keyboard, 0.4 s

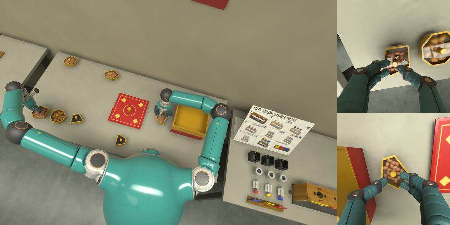R 120 1143 534, 0 100 -1, -96 1 29, 26, tips 0 -22 145, 12 21 146, -12 21 147. L -632 1147 513, -1 100 0, 87 1 -49, 16, tips 0 17 146, 12 -17 147, -12 -16 147. Base. Camera 1208, 13 89 43, 99 -14 0

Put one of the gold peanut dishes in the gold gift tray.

R> x1 L> d2 f14 s3 x15 thumb 0 -7 -2 index 0 6 -2 middle 0 6 -2
